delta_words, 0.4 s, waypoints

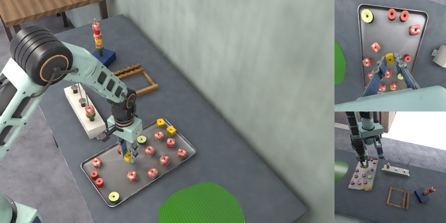R -129 978 707, 0 100 -1, -86 0 52, 26. Base. Camera 1042, 0 73 68, 100 -1 0

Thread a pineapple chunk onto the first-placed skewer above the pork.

R left 33 up 78 away 43 cw 8 close 5 B500500500
